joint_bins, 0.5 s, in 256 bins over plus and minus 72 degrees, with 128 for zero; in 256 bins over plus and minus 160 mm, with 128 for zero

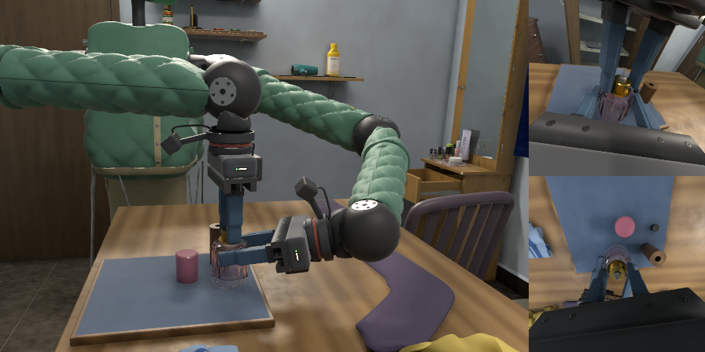R joints 91 7 -92 74 -89 88 150, 847 182 98, 0 0 -100, -99 -13 0, 35. L joints 70 44 -80 75 155 -78 85, 848 185 65, -34 -91 -23, -94 35 0, 55. Torso joints 574. Base. Camera 1465 104 324, -95 20 -22, 20 98 2

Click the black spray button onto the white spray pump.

130 128 129 128 129 130 123 81 128 128 128 128 128 128 128 104 128 128 128 128
